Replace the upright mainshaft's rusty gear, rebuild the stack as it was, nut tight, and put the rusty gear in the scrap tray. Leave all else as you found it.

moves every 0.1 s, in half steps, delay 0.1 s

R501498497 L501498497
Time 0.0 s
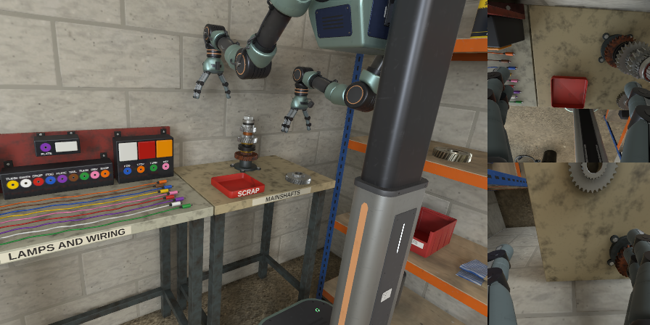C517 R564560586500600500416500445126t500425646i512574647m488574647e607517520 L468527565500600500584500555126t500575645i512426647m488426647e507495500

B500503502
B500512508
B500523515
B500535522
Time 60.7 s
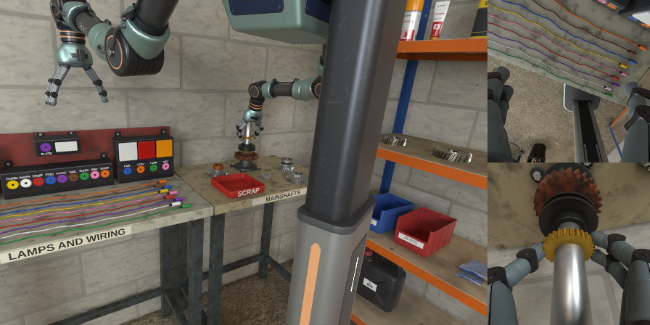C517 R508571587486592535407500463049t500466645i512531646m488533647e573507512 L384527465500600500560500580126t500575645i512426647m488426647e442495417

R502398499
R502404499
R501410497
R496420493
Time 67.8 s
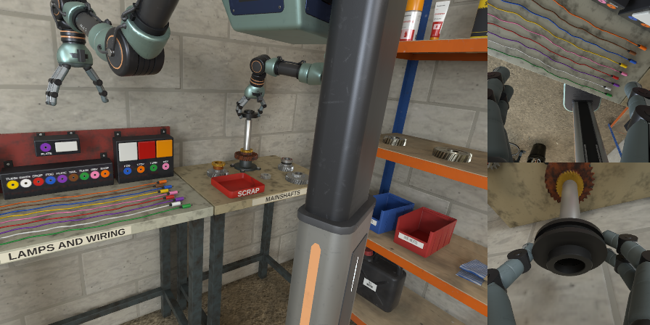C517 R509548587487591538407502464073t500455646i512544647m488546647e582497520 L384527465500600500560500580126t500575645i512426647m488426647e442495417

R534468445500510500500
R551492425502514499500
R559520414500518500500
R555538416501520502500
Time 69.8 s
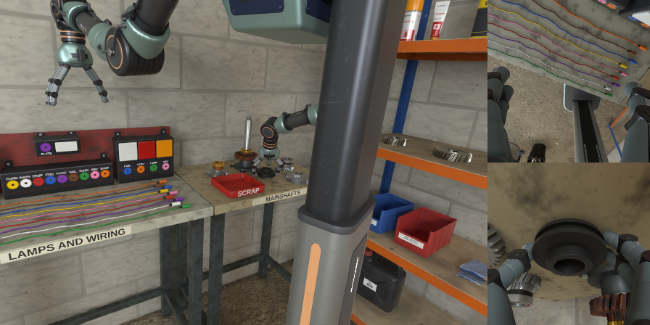C517 R530606556501591540400502498074t500454646i512544647m488546647e582515485 L384527465500600500560500580126t500575645i512426647m488426647e442495417

Rt500498500i500502500m500502500
Rt500497500i500504500m500504500
Rt500497500i500504500m500504500
Rt500494500i500506500m500506500
Rt500496500m500503500
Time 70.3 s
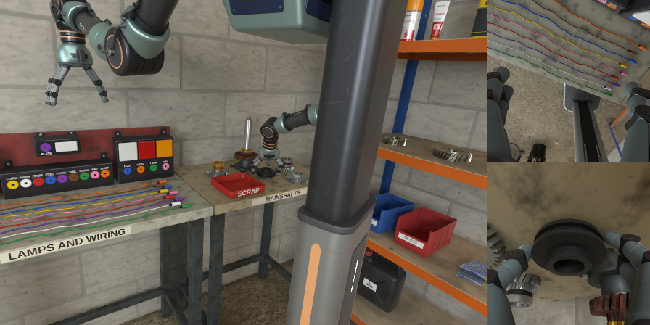C517 R530606556501591540400502498081t500451646i512548647m488549647e582515485 L384527465500600500560500580126t500575645i512426647m488426647e442495417

hold
hold
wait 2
R500492479
R498484458
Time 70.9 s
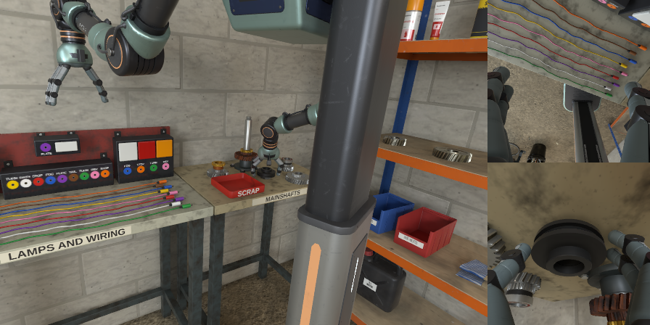C517 R530606556501591540400502498088t500447646i512552647m488552647e582515485 L384527465500600500560500580126t500575645i512426647m488426647e442495417

R495472444500498500500
R490462444501494502500
R482458471501490502500
R473456510500486500500t500507500i500496500m500497500
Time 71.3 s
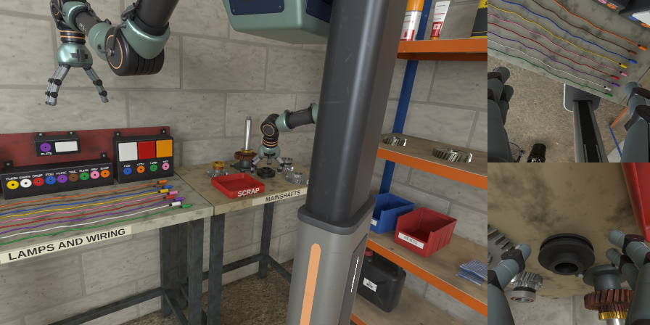C517 R529600546500591540400502496088t500447646i512552647m488552647e586514478 L384527465500600500560500580126t500575645i512426647m488426647e442495417

R467456552500480500500t500508500i500495500m500490500
R464454581498478501500t500506500
R463454592498476501500t500502500i500495500m500496500
R461456593499476503500i500495500m500497500
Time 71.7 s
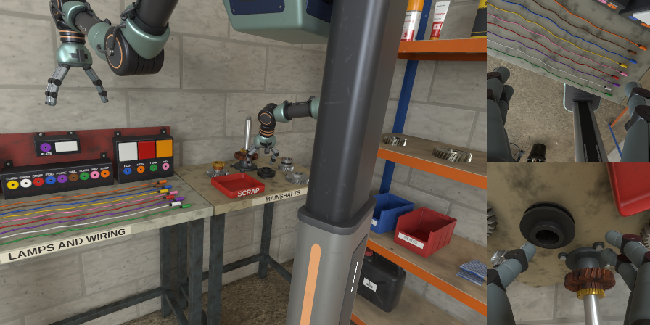C517 R522591555495592540401502483076t500453646i512548647m488545647e586513486 L384527465500600500560500580126t500575645i512426647m488426647e442495417

R461466593499478503500i500495500
R461476593498480501500t500502500
R463496583500486500500t500499500i500499500m500500499
R471516568500492500500t500505500i500496500m500495500
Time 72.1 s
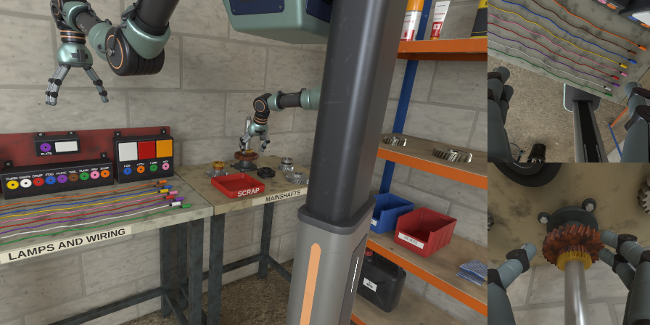C517 R513584576487592537406500467073t500454646i512543647m488543647e578510502 L384527465500600500560500580126t500575645i512426647m488426647e442495417

R481524544t500503500m500497500
R491518525t500511500i500489500m500489500
R497508506t500512500i500488500m500488500
Rt500512500i500489500m500489500
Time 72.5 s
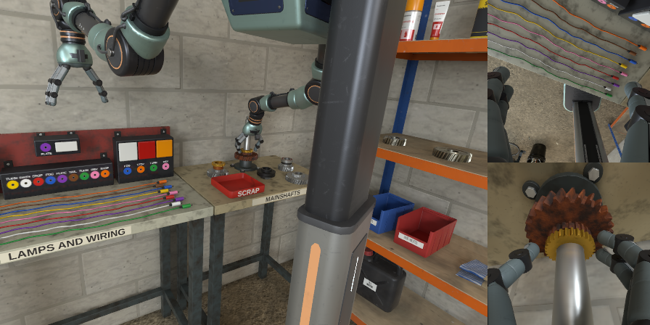C517 R508589587486592536407500463064t500458646i512539647m488539647e567510508 L383528465500600500560500580126t500575645i512426647m488426647e442495417

Rt500505500i500495500m500501500
Rt500507498i500495498m500494498
Rt500518495i500487496m500485496
Rt500527491i500479494m500477494
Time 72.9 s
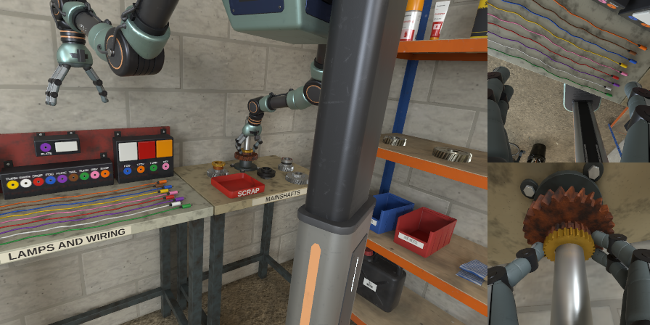C517 R508589587486592536407500463051t500465646i512533647m488534647e566510508 L384527465500600500560500580126t500575645i512426647m488426647e442495417

R502494499
R502480499t500526492i500479495m500477494
R501462497
R501440497
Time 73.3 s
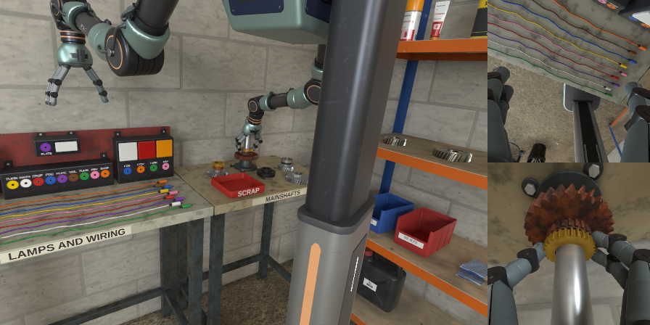C517 R508587588486592536407500463049t500467645i512532646m488533646e567510508 L384527465500600500560500580126t500575645i512426647m488426647e442495417

R501424497
R501410497
R501402497
R501398497
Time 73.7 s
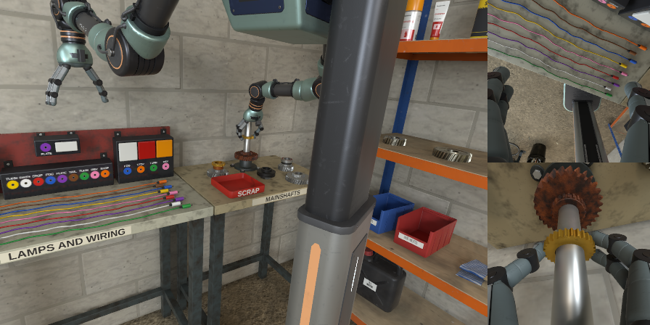C517 R508571588486592537407500463049t500467645i512532646m488533646e574507511 L384527465500600500560500580126t500575645i512426647m488426647e442495417

R501398497
R501408497
R503418496
R508422489
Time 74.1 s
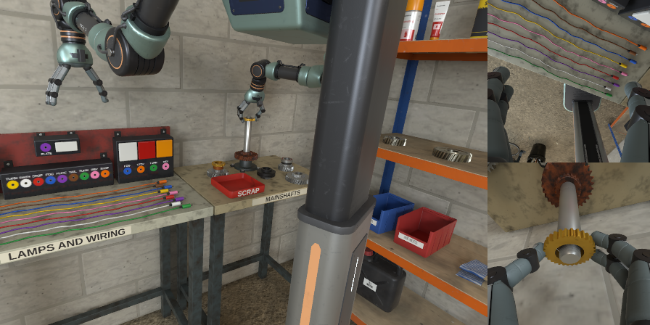C517 R508550587486592537407500463049t500467645i512532646m488533646e581499518 L384527465500600500560500580126t500575645i512426647m488426647e442495417

R516430478500504500500
R529458457500508500500
R542494439501512502500
R547530434501516502500
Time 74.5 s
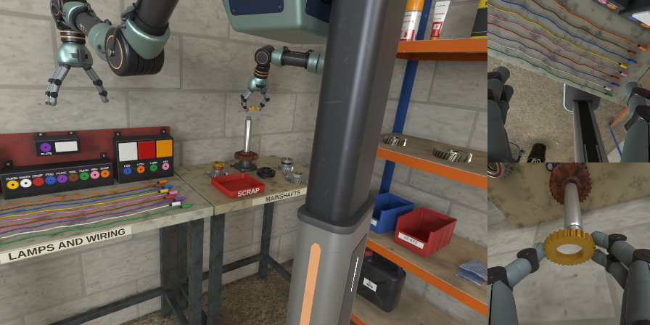C517 R513539581487592537405500467049t500467645i512532646m488533646e591488524 L384527465500600500560500580126t500575645i512426647m488426647e442495417

R543556436500518500500
R538574444499518498500
R531580452500516500500
R529588457500514500500
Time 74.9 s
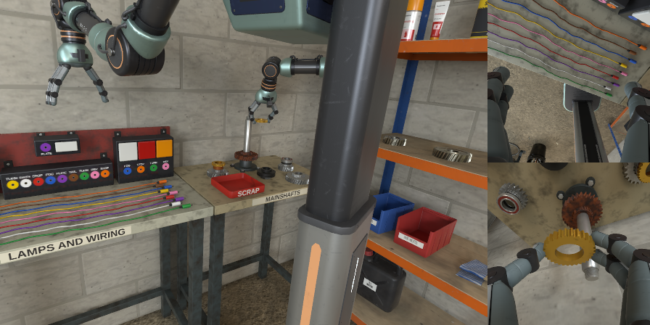C517 R522553569492592539402500480049t500467645i512532646m488533646e600487518 L384527465500600500560500580126t500575645i512426647m488426647e442495417

R527590461500514500500
R526590464500514500500
R524594464500514500500
R520594469500512500500
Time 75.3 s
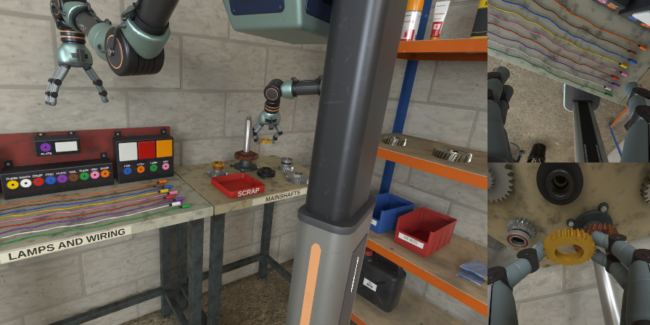C517 R528573561496592539400500490049t500467645i512532646m488533646e598500502 L384527465500600500560500580126t500575645i512426647m488426647e442495417

R515592474500510500500
R509578484500506500500
R504566491500504500500
R503546496
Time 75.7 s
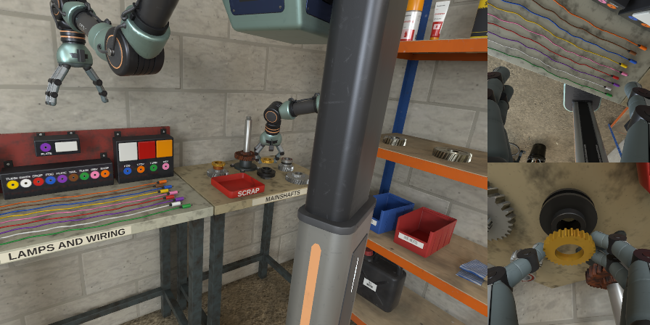C517 R531593557499592539400500497049t500467645i512532646m488533646e591509489 L384527465500600500560500580126t500575645i512426647m488426647e442495417

R501528497t500520495i500484497m500482497
R501512497t500507499i500494499m500494499
R501502497t500499500i500501500m500501500
Rt500498500i500502500m500502500
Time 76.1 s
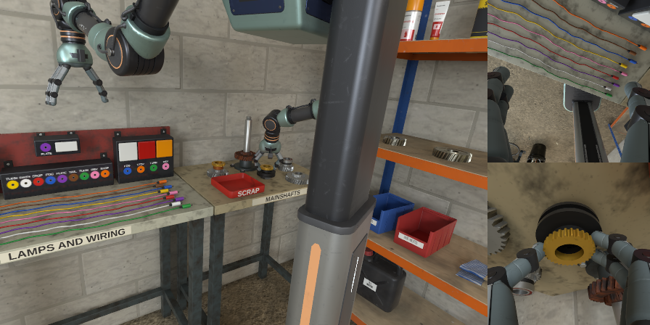C517 R530599557499592539400500497050t500466645i512532646m488533647e587512487 L384527465500600500560500580126t500575645i512426647m488426647e442495417

Rt500497500i500503500m500503500
Rt500497500i500504500m500504500
Rt500494500i500507500m500506500
Ri500508500m500504500
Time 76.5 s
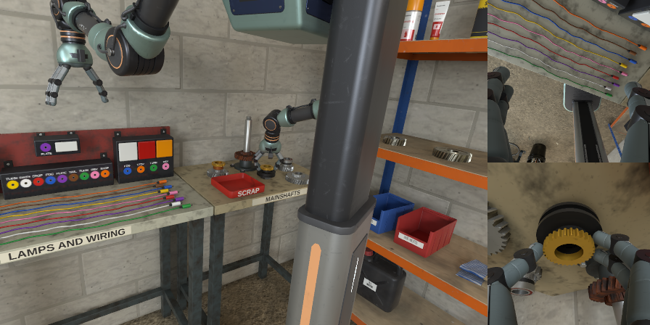C517 R531599557499592539400500498057t500462645i512536646m488537647e587512487 L384527465500600500560500580126t500575645i512426647m488426647e442495417

Rt500497500i500507500
hold
Ri500500501
Ri500498500
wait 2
